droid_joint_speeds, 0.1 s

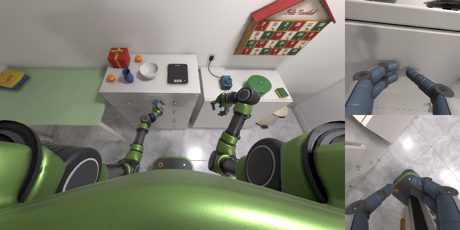R joints 21 1 126 40 -108 128, 444 -291 1022, 0 0 -100, -65 -76 0, 29, tips 0 -24 145, 12 22 146, -12 22 147. L joints -6 -5 78 88 -35 5, 613 115 857, 94 0 -34, 0 -100 0, 12, tips 0 15 145, 12 -14 146, -12 -14 147. Torso joints 699. Base. Head 0 64. Camera 93 -1 1683, 43 0 -90, 0 -100 0

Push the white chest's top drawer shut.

[0.00, 0.00, 0.01, 0.00, 0.00, 0.00, 0.78, 0.000, 0.000, 0.000, 0.000, 0.000, 0.000, 0.000, 0.000, 0.000, 0.00, 0.04, -0.04, 0.00, 0.00, 0.00, 0.87, 0.000, 0.000, 0.000, 0.000, 0.000, 0.000, 0.000, 0.000, 0.000, 0.000, 0.000, 0.000, 0.00, 0.00, 0.00]
